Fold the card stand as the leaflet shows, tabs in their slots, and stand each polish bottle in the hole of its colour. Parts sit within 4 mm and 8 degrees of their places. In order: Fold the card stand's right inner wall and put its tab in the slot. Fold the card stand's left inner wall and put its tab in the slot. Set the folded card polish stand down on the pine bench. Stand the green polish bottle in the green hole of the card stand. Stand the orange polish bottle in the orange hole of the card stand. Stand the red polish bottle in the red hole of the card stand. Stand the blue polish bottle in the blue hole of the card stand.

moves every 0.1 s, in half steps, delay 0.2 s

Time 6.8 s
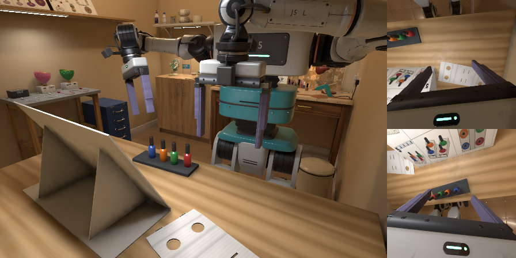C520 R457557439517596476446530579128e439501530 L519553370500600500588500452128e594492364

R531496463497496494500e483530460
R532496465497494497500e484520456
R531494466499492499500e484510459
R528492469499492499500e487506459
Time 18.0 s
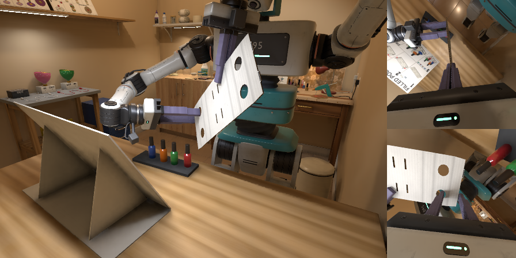C520 R503557430595513527471566569047e439539486 L517524400485599497594515530002e595467373

R480502494499494501500 L493502501501490496500
R472498494499500507500 L492502500500488494500
R463490494500512520500 L492500500500486494500
R453482499506524531500 L492502500501486493500
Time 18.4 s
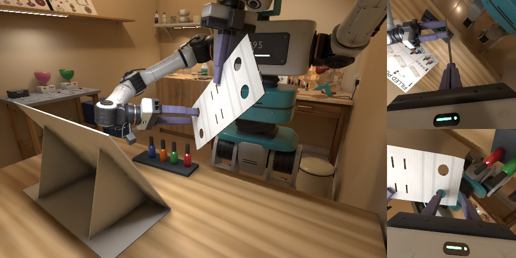C520 R499557429593515533465566567059e440538481 L516525400487599496593513535002e593466373

R446474503514536540500 L489502500501486493500
R445470507523548542500 L489502500501484493500
R451472513530556541500 L489502500501484493500
R460476514537562537491 L489502497501484493500
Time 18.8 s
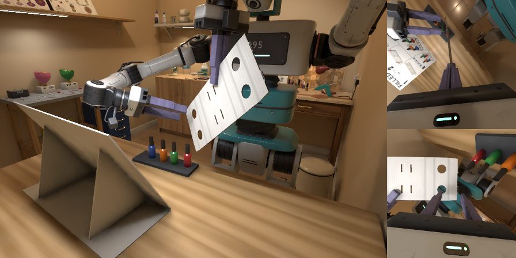C520 R490553429592534519464554576059e435529490 L514525399493600496589508544002e588466376

R473486513538570530500 L489504497501484493500
R484496510537578523481 L489504497501484493500
R494506506537580514500 L487504499501484493500e477496517
R497512500534580506488 L487504499501482493500
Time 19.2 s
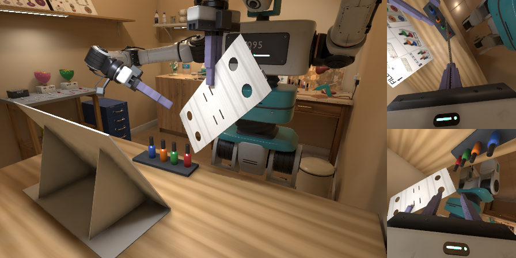C520 R481548431581558490494525597059e434514513 L511526399499600497583502555002e583466378

R500520489527576499500 L489502497501482493500
R501528479521566496496 L490502496501484493500
R508538469516546493500 L490504496503486494500
R514546460508524491500 L489504497503486494500
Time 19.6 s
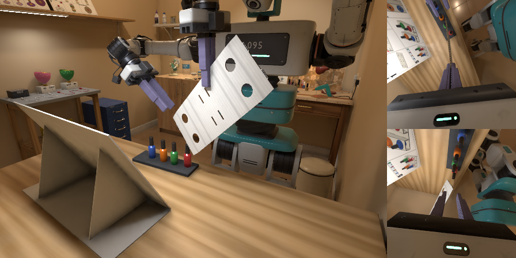C520 R480551431562569462550502586032e440503532 L509526399506600499575497566002e578465382

R517546460504504493500 L490504499503488494500
R514540469503494494500 L493502499500488494500
R507526479501490496500 L494502497500490497500
R500512489500492497472 L494502497500492497500
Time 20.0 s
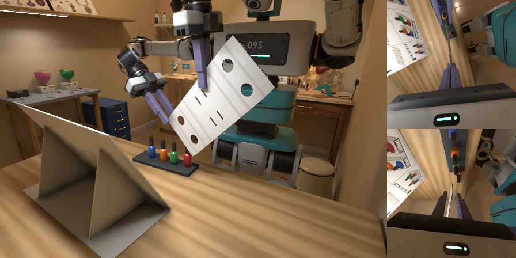C520 R483560423557569456567492574028e438507528 L507527398510599502568492573002e573467384

R497504494
R500502497500498500500 L499500501501498499500
R500500500
L500500500500500500500
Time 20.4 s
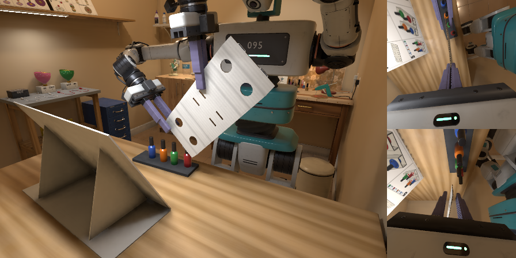C520 R483564420561568459563490577028e436511522 L505528398513599503563490577002e571468385

hold
hold
hold
hold
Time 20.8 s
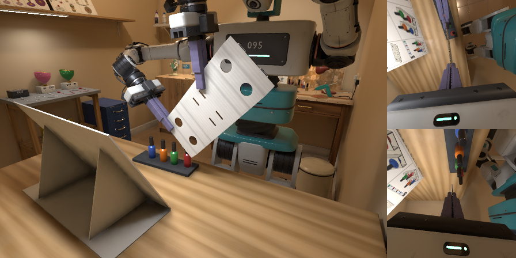C520 R483564420561568460562490578002e436511522 L505528398513599503563490577002e571468385

R497500497496494501500
R496500493490488507500
R491500489482482513500
R487500484475474517500 L500500500500502500500
R483498477466464526500 L500502500501502501500
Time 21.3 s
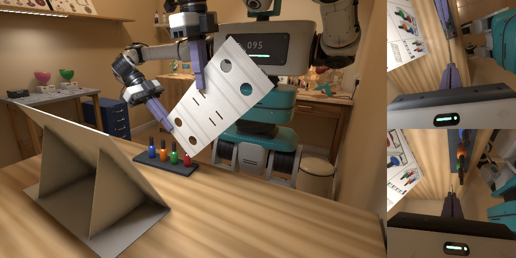C520 R483564420561568460559494580002e436512521 L505528398513599503562490577002e571468385

R482496473461454531500e493508476 L501504499501504501500
R483494469455450534500 L501502499501504501500
R484490468453446536500 L500502500501504501500
R486488469452444537500 L500504500501504501500
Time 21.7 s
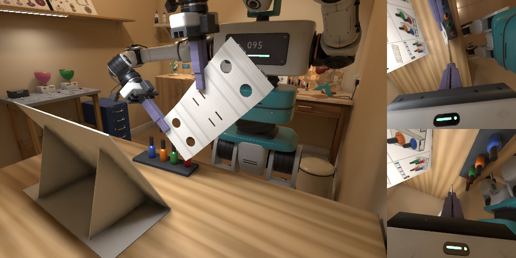C520 R480564415559569460534524591002e435514517 L505528398511599504564490576002e572468384

R490484468452442540500 L501504499503504503500
R494482469452442540500 L503504500501504504500
R496480470452440540500
R499478473452440540500 L499502501501504501500
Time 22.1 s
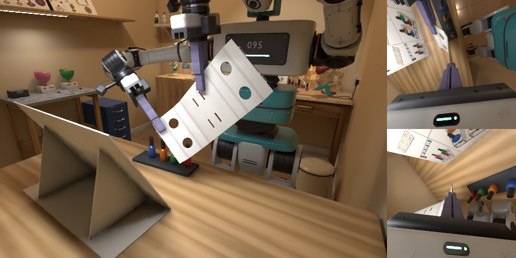C520 R477561408557571459485558580002e433517511 L505529398509599505566490574002e573468383

R504476476453440541500 L500504500503506503500
R508476477455440540500 L501504499503504503500
R511476480455440540500e497496475 L501504499503504503500
R511476483455440540500 L500504500503504503500
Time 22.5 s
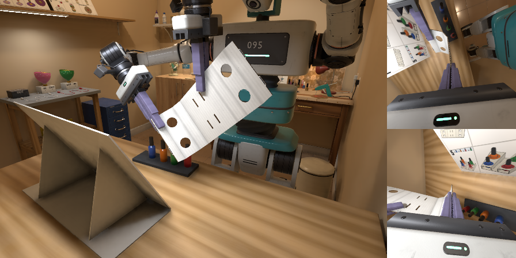C520 R476556402554573458438568539002e433520504 L505529398507600505568492572002e575469381

R516474484456438541500 L501504501501504501500
R518476487456438541500 L500502500501504501500
R520478489458438540500 L501504499503506503500
R521478493459438541500
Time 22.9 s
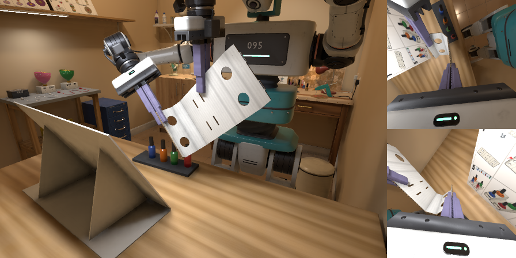C520 R479551398550575458414548484002e432520498 L505530398504600507570493571002e576470380

R524480496459436541500 L501504501503504503500
R524482499461436540500 L503504500503504503500
R525484500461436540500 L501504499501504501500
R525486503462436538500 L500504500501504501500
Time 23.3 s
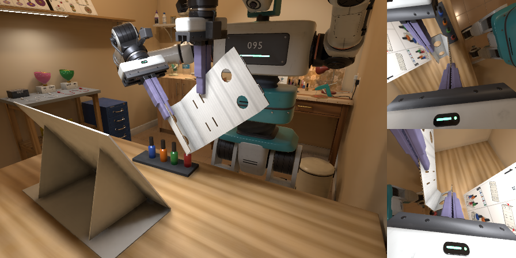C520 R484546396547577457425509435002e432520493 L506531397501600508573493568002e578470378

R524488504465438538500 L500504500501504501500
R524490507466440537500 L500502500501504501500
R523492508468442535500e499494496 L501502499501502501500
R518494510472448531500 L500502500501502501500
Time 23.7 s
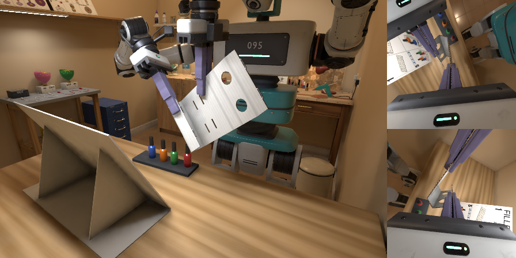C520 R489543397544579457466470411002e433521489 L506531397500600509575494566002e579471377

R517496508475454528500
R516496507477458523500
R510498507480464520500
R507500507482466518500
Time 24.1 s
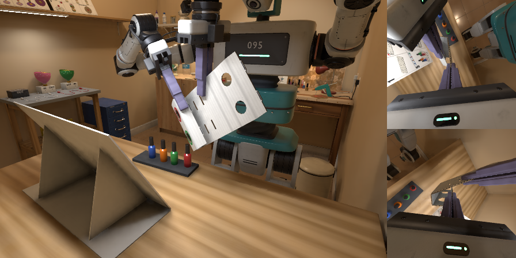C520 R494542399542580457512448415002e433520488 L506532397498599510576495565002e580472376

R506500508482466518500
R509500508486474514500
R511498508492484509500
R511496503496492504500
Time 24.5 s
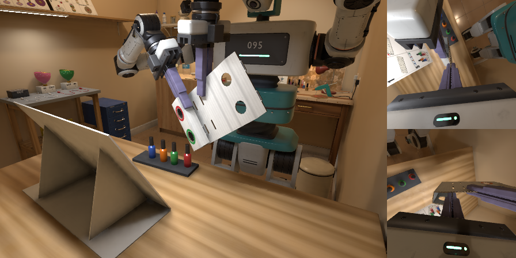C520 R496542400543580457541441431002e433520488 L506532397498599510576495565002e580472376

R508494497497496503500
R508492494 L499502499500500500500
R508492494
R508492494500498500500
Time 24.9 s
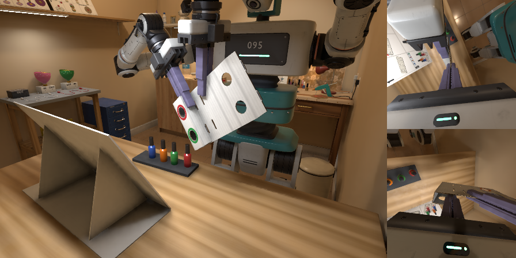C520 R498541401542580457549440437002e433521487 L506532397499599510576494565002e580472376

R507494496
R507496504500500500500
R506500508
R497502503
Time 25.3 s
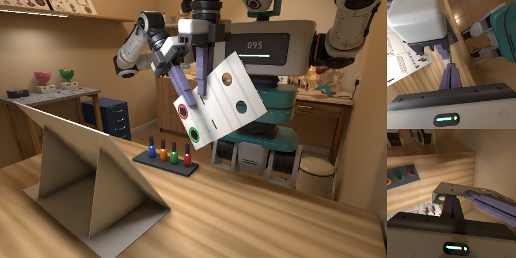C520 R499540400542580457550440437002e433520485 L506531397499599510576494565002e580472376

R491502494
R493500493
L501500501500500500500
hold
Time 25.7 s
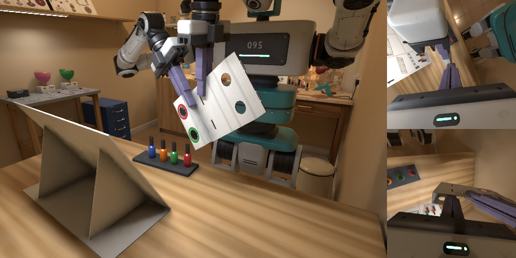C520 R498541400542580457550440438002e433520486 L506532397499599510576494565002e580472376

hold
R501500501 L501500501
R504500504500502500514
R503500503501500501500 L500500500503500500500
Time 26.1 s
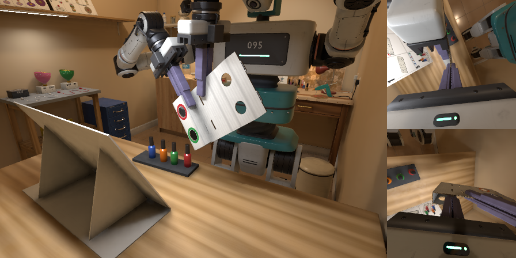C520 R498541400542580457550440438002e433520486 L505532397498599510576495565002e580472376

R501500501503496500500 L500500497503496500500
R500502497503496500500 L499502496503496500500
R496502496504496501500 L497502497503496500500
R494498497504494501500 L499502499504494501500
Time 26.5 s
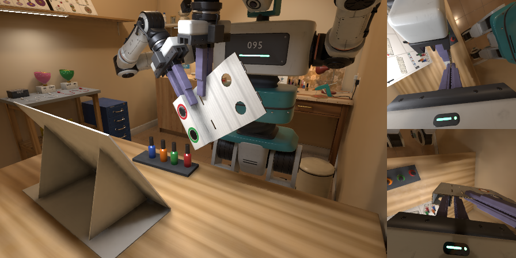C520 R498541401543580458550441437016e433520485 L506532397498599512575494565002e580472376

R494494497504494501500 L500502497504494501500
R489484503504494501500 L499502496504494501500
R482472507504494501500 L499502496504494501500
R475460511504494501500 L499502496506494503500
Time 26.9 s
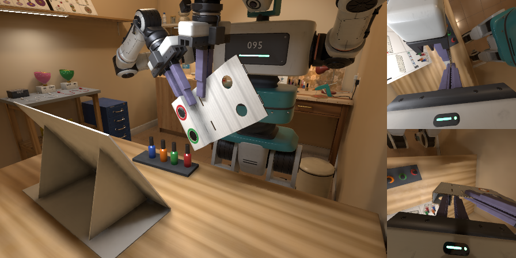C520 R497540400544582463553443437016e434520482 L505532396497599514573492568002e581473375

R470454516506498500540 L499502496506494503500
R470464516510518482500 L499502496506494503500
R472480514514540460500 L499502496504494501500
R473498513520556443500e495510593 L499502496504492501500
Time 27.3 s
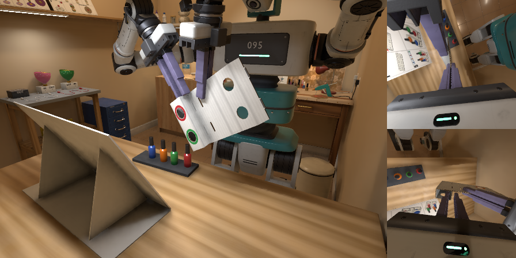C520 R492532402544583467556445437016e433516481 L505533395495598518570491571002e583475373

R476506510525562435500e499506609 L499502496506492503500
R477510509531560429500 L499504496506494503500e507500496
R479510507534554426500 L499504496506494500500
R480514506538548425500 L499502496504494501500
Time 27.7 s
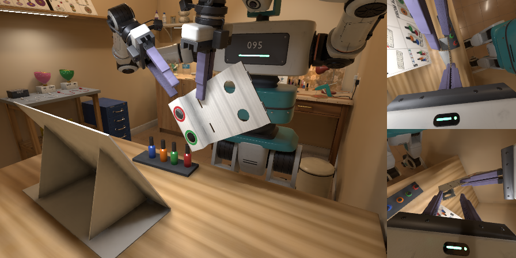C520 R486531405560568458505444417056e432517499 L505533394492597521566489574002e584476372

R486516503542542423500 L499502496506494503500
R497518494541534431500 L500502494506494503500
R510522484535526442500 L499504496504494501500
R527526473523512466500 L500504497504494501500
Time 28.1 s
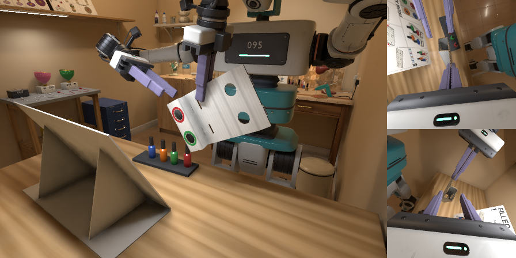C520 R482533406574543448450484415056e434517515 L504534394490596525563487577002e586477371

R541528465510500490500 L500502497504494501500
R544522465504494501500 L500500494504494501500
R535516473504494504500 L499502496504496501500
R521510484503496503500 L499502499503496503500
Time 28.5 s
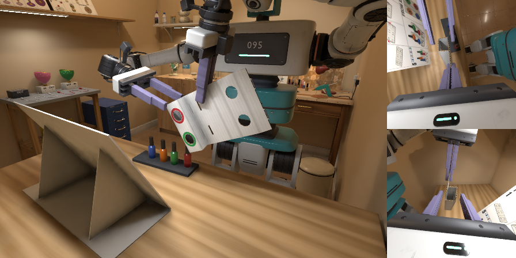C520 R487539401579531447441515421056e435523512 L504535393487595528559485579002e588478370

R508504491501498501469
L500500500501498501500
R500500500501500501500
hold
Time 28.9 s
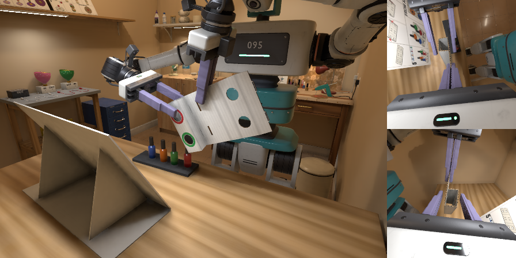C520 R493541397580533450443516419056e435527505 L504535392485594529557484580002e589479369

hold
hold
hold
hold
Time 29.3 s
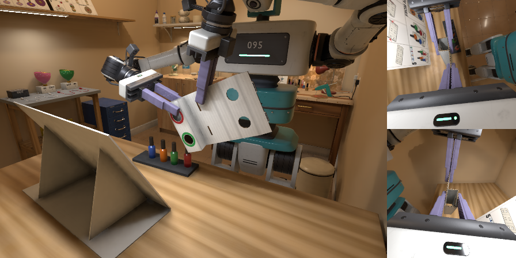C520 R493541397580534451443516419035e434526505 L504535392485594530557484581002e589479369

L501500499500500500528
hold
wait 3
R500500500
hold
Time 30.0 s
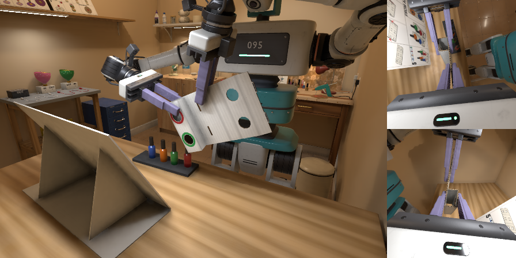C520 R493541396580534450443516419034e434526504 L504535392485594530557483580019e589479369

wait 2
R499502501500500503500 L503500500497500500500
R497502503500498506500 L510498496494502497500
R499502504500498506500 L518494487490502493500
R500502503500500506500e497488500 L532490476484504484500
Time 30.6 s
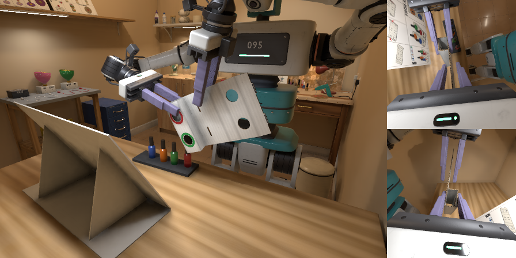C520 R492541397579535451443515419034e434526505 L505535392485595529557485581030e589479369

R497502503501500507500 L549486464476506473500
R496502504500500508500 L562484457470506465500
R497504506500500508500 L569486453466506461500
R499504504500500508500 L566490456469506463500e483460531
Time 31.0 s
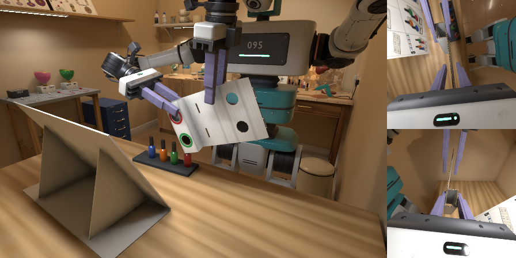C520 R492542397578540451443513419034e434524505 L513533386500599515558488581030e588474371

R497502503500498508500 L558494462473504470500e492458531
R497502503500498508500 L545500472480502480500e500464523
R499504504501500507500 L531504483489500489500e507476513
R499504504500500506500 L518506493494500497500e509482508
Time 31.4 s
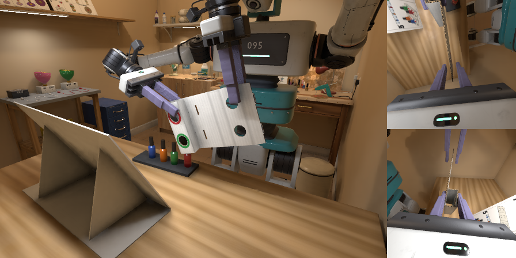C520 R491543398575545452443509419034e434523505 L527531377524597494558491581030e585466377

R500502503500498506500 L508508497e511486506
R499500501 L506506500499500501470e508490503
hold
L500502500
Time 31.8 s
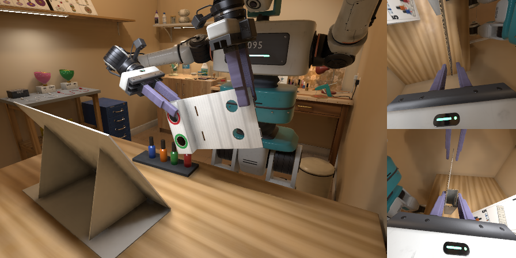C520 R491543399573548452443506418034e433522505 L530532375526596490558493581030e587461379

hold
hold
hold
hold
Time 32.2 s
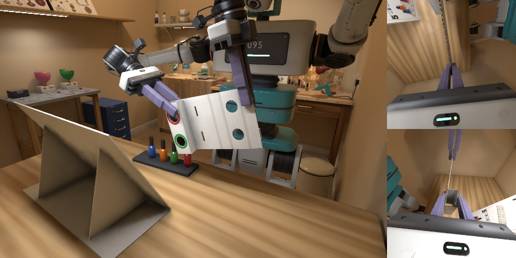C520 R491543399573548452443506418034e433522505 L530533375526596489558493581002e588461379

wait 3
L497500497503508500500
L496500493504516499500
R501500501499498501500 L493502490507526499500
R501500501499498504500 L491504489510538499500
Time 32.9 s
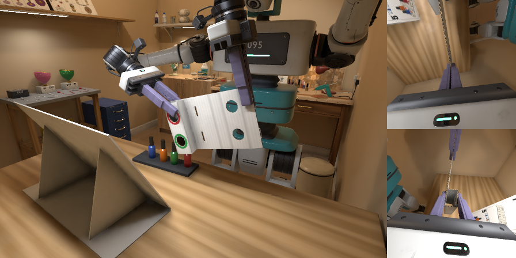C520 R491543399573549452443506418034e433522505 L530533375526596489559493580002e587461379

R503500500499496504500 L487506484513550499500
R503502500499494504500 L483508483514562497500
R503502500499494504500 L477510486516570496500e489520494
R503502503497494506500 L477510489517572497500e487516496
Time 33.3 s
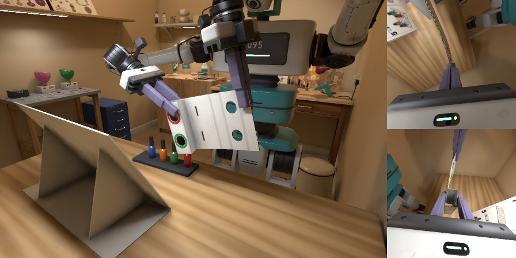C520 R491543399573550453444505417034e433522504 L528533372524596489579487560002e587465377

R504500501499494507500 L476510493517576497500
R506500500497492506500 L475510494516578496500
R504502501497492506500 L475510500516578496500
R504502501497494506500 L473510504514578497500
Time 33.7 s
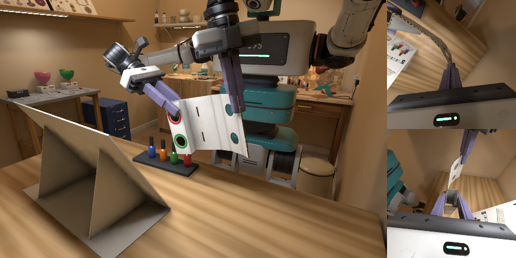C520 R492543399573552456448501415034e433522502 L523536370521597489598480509002e584469376

R504500501497492508500 L475510509513578496500e489512500
R506500503497492508500 L475510511513578496500e489508503
R504502501496492507500 L477508514511578494500
R506502503496490507500 L479508518508578494500
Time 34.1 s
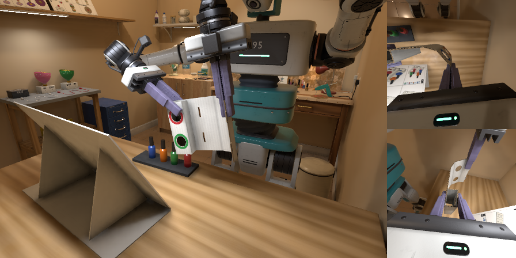C520 R493543400573554459453497412034e433523500 L518538370517598488585479451002e581473375

R504502501496490507500 L480508520508578494500
R504502501497492508500 L482508521508578494500
R506500503496492507500 L482508524507578493500e492506503
R506500503496490507500 L483506528506578491500e489502506
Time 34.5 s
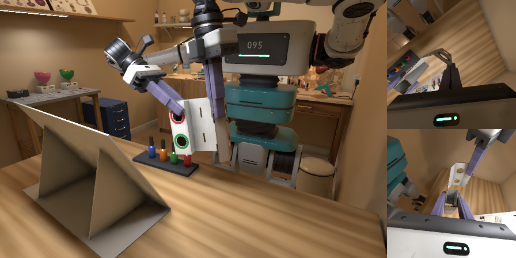C520 R494544400573557462459492409034e433523498 L513540374513598486543481411002e579476375

R506500503497490506500 L486506528506578491500e490504504
R504502501497492506500 L487508530506578491500e492508503
R503502503496492507500 L490506530504578490500e490506504
R503500503496492507500 L490504533501578490500
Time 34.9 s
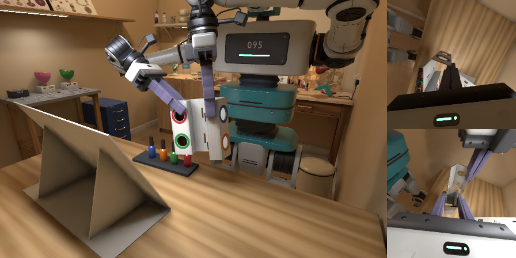C520 R495544400573559465465488407034e433523496 L509541380509598484485485402002e577478375

R504502501497492506500 L493506533503578489500
R506502503497492506500 L496506530503576489500
R503502503497494506500 L497506528501572487500
R503502503497494503500 L500504528500568489500e493500504
